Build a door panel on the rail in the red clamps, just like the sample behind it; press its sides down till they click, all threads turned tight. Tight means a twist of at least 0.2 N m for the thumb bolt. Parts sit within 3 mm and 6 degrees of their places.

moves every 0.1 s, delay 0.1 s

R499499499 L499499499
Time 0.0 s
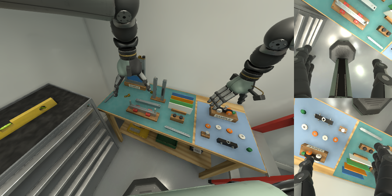C545 R599589333500600501400500491126t500425645i523574647m500574647r477574647e621499262 L483571335500600499600500508126t500576645i523426647m500426647r477426647e426488285 E494545

B502502497
B508508490
L498500499 B517516480
B526523470
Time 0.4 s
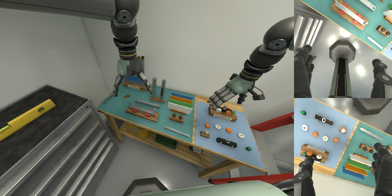C544 R599589333500600501400500491126t500425645i523574647m500574647r477574647e620499263 L483571336499600499600501508126t500576645i523426647m500426647r477426647e425488285 E494545

B534529461
B540534454
B545539448
B548541444
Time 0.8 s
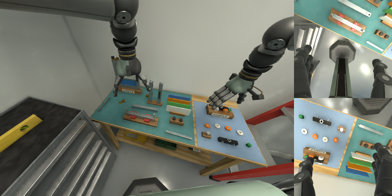C545 R599589333500600501400500491126t500425645i523574647m500574647r477574647e622499263 L483571336500600499600500508126t500576645i523426647m500426647r477426647e427489282 E494545

B550542442
B550542441
B548540444
B545538448
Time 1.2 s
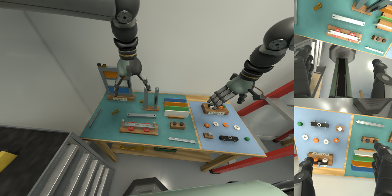C545 R600589333500600501400500491126t500425645i523574647m500574647r477574647e623499263 L483571335500600499600500508126t500576645i523426647m500426647r477426647e427488281 E494545

B539534454
B533529461
B527523468
B518516477
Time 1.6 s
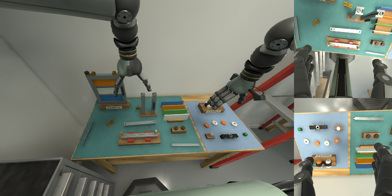C545 R600589332500600501400500491126t500425645i523574647m500574647r477574647e623499261 L483571335500600499600500508126t500576645i523426647m500426647r477426647e427488282 E494545

B509509488
hold
hold
hold
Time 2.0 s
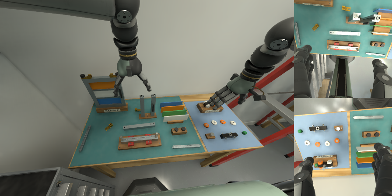C545 R600589332500600501400500491126t500425645i523574647m500574647r477574647e622499261 L483571335500600499600500508126t500576645i523426647m500426647r477426647e426488284 E494545

hold
hold
hold
hold
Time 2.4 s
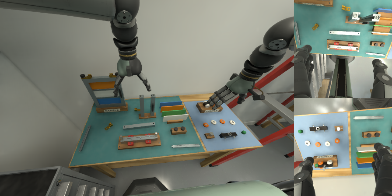C545 R599589333500600501400500491126t500425645i523574647m500574647r477574647e621499262 L483571335500600499600500508126t500576645i523426647m500426647r477426647e426488285 E494545

hold
hold
hold
E504507
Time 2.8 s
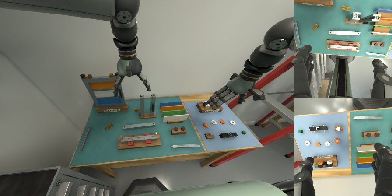C545 R599589333500600501400500491126t500425645i523574647m500574647r477574647e621499262 L483571335500600499600500508126t500576645i523426647m500426647r477426647e426488285 E494545

E513524
E522541
E523543
hold
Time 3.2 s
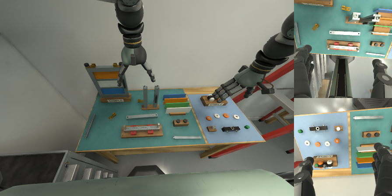C551 R605587328500600501400500496126t500425645i523574647m500574647r477574647e623497256 L489569337500600499600500502126t500576645i523426647m500426647r477426647e429486290 E498551

hold
hold
hold
hold
hold
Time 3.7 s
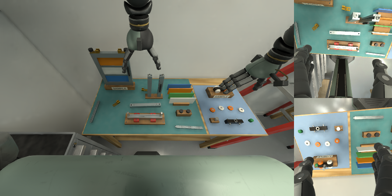C555 R609586325500600501400500500126t500425645i523574647m500574647r477574647e624496253 L493568339500600499600500499126t500576645i523426647m500426647r477426647e431485294 E500555

hold
Ri500501499r500501499
Ri500508497r500508497
Ri500517492r500517492
Ri500524486r500524486
Ri500519487r500519487
Ri500513489r500513489
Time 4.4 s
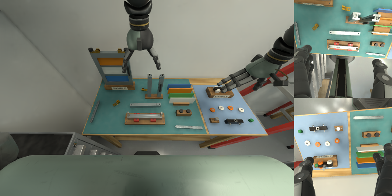C555 R609586325500600501400500500126t500425645i523593637m500574647r477593637e624496253 L493568339500600499600500499126t500576645i523426647m500426647r477426647e431485294 E500555

Ri500507494r500507494
hold
hold
R499496499t500503500m500498500
R499493499t500506500m500494500
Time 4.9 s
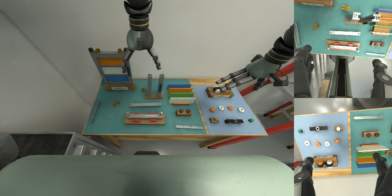C555 R609586325500600501400500500126t500424645i523603629m500574647r477603629e624496253 L493568339500600499600500499126t500576645i523426647m500426647r477426647e431485294 E500555

Rt500509500m500491500
Rt500510500m500490500
Rt500510500m500490500
Rt500508500m500489500
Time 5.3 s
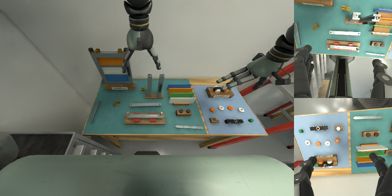C555 R609584325500600501400500500113t500433645i523603629m500564647r477603629e623495252 L493568339500600499600500499126t500576645i523426647m500426647r477426647e431485294 E500555

Rt500507499m500489499
Rt500506499m500489499
R498498498t500506500m500490500
Rt500507500m500489500
